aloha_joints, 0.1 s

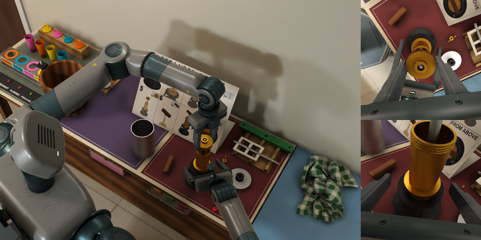R joints 56 56 -75 121 -117 33 5, 588 -109 865, 41 71 -57, 87 -50 0, 121. L joints 101 1 -88 81 -80 94 160, 588 -109 1028, 0 0 -100, 99 -17 0, 58. Torso joints 666. Base. Camera -99 -612 2198, 46 42 -78, 69 -72 2
[1.756, 0.025, -1.538, 1.407, -1.396, 1.635, 2.795, 0.45, 0.982, 0.970, -1.304, 2.104, -2.044, 0.581, 0.088, 0.94, 0.666, 0.000, 0.000, 0.000]

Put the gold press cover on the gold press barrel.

[1.753, 0.027, -1.540, 1.410, -1.400, 1.632, 2.796, 0.37, 0.982, 0.970, -1.304, 2.104, -2.044, 0.581, 0.088, 0.94, 0.666, 0.000, 0.000, 0.000]
